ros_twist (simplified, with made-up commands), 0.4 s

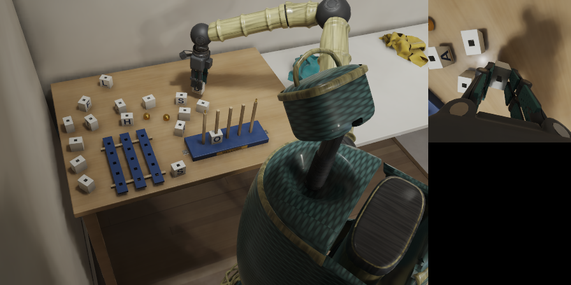R 731 -434 84, 1 0 -100, 21 -98 0, 31. Base. Camera -58 623 1178, 36 -56 -75, -80 -60 6

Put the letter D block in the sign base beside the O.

twist: {linear: {x: -0.175, y: 0.096, z: 0.146}, angular: {x: -0.01, y: 0.01, z: 0.54}}
gripper: {position: 0.021}
cmd_vel: {linear: {x: 0.000, y: 0.000}, angular: {z: 0.000}}
